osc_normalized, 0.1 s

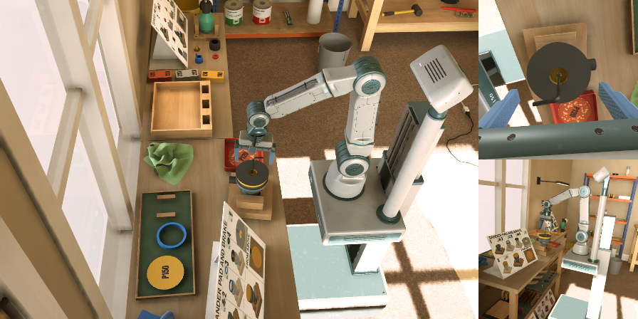R 421 5 246, 2 0 -100, 99 -16 2, 110. Base. Camera 578 1077 1530, -6 -64 -77, -100 7 2

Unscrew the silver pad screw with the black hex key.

[0.000, 0.000, 0.000, 0.005, -0.001, -0.323, -0.35, 0.000, 0.000, 0.000]
